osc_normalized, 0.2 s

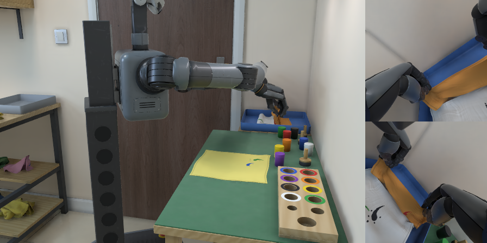R 696 51 837, 21 -11 -97, 95 -20 22, 0, tips 16 48 120, 25 59 124, 6 57 123, -13 54 121. L 790 208 838, 23 0 -97, -92 31 -22, 0, tips 15 -50 119, 24 -53 124, 6 -56 125, -13 -49 121. Base. Camera -150 -1302 1220, 26 93 -26, 96 -27 -1

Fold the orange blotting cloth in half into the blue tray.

[-0.046, 0.028, -0.056, 0.009, 0.015, 0.001, 1.00, 0.000, 0.000, 0.000, 0.000, 0.000, 0.000, 0.000, 0.000, 0.000, 0.000, 0.000, 0.000, -0.050, 0.031, -0.055, 0.003, 0.012, -0.012, 1.00, 0.000, 0.000, 0.000, 0.000, 0.000, 0.000, 0.000, 0.000, 0.000, 0.000, 0.000, 0.000, 0.000, 0.000, 0.000]
